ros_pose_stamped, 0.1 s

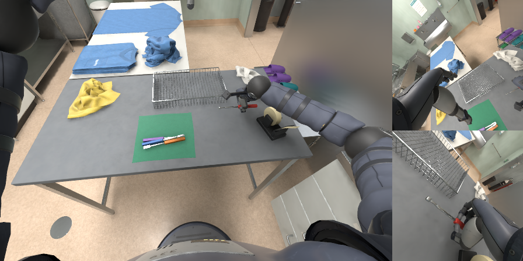R 621 -263 888, -4 -14 -99, 100 1 -4, 3, tips 18 33 106, 18 58 108, 7 45 63, -10 43 56, -22 42 51. L 609 -39 1310, 0 0 -100, -100 0 0, 96, tips 15 12 123, 21 -106 124, 4 -106 125, -13 -107 122, -28 -104 102. Base. Head -6 54. Camera 122 -8 1438, 58 -6 -81, -10 -99 0
right_pose: {position: {x: 0.6206, y: -0.2628, z: 0.8877}, orientation: {x: 0.703, y: 0.708, z: -0.061, w: 0.035}}
right_gripper: {position: 0.0033}
right_thumb: {thumb_x: 0.0180, thumb_y: 0.0334, thumb_z: 0.1061}
right_index: {index_x: 0.0183, index_y: 0.0582, index_z: 0.1081}
right_middle: {middle_x: 0.0068, middle_y: 0.0451, middle_z: 0.0629}
right_ring: {ring_x: -0.0099, ring_y: 0.0430, ring_z: 0.0556}
right_little: {little_x: -0.0217, little_y: 0.0417, little_z: 0.0511}
left_pose: {position: {x: 0.6091, y: -0.0394, z: 1.3103}, orientation: {x: 0.707, y: -0.707, z: -0.001, w: 0.000}}
left_gripper: {position: 0.0960}
left_thumb: {thumb_x: 0.0151, thumb_y: 0.0120, thumb_z: 0.1231}
left_index: {index_x: 0.0211, index_y: -0.1057, index_z: 0.1242}
left_middle: {middle_x: 0.0040, middle_y: -0.1062, middle_z: 0.1253}
left_ring: {ring_x: -0.0125, ring_y: -0.1069, ring_z: 0.1215}
left_little: {little_x: -0.0281, little_y: -0.1044, little_z: 0.1022}
base: {forward: 0.0000, left: 0.0000, turn_left: 0.000}
head: {pan: -0.102, tilt: 0.948}

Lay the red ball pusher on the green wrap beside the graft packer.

right_pose: {position: {x: 0.6043, y: -0.2270, z: 0.8893}, orientation: {x: 0.700, y: 0.709, z: -0.081, w: 0.018}}
right_gripper: {position: 0.0000}
right_thumb: {thumb_x: 0.0177, thumb_y: 0.0378, thumb_z: 0.1039}
right_index: {index_x: 0.0195, index_y: 0.0514, index_z: 0.1045}
right_middle: {middle_x: 0.0068, middle_y: 0.0451, middle_z: 0.0628}
right_ring: {ring_x: -0.0101, ring_y: 0.0433, ring_z: 0.0554}
right_little: {little_x: -0.0214, little_y: 0.0417, little_z: 0.0511}
left_pose: {position: {x: 0.6097, y: -0.0387, z: 1.3100}, orientation: {x: 0.707, y: -0.707, z: 0.000, w: 0.000}}
head: {pan: -0.105, tilt: 0.947}
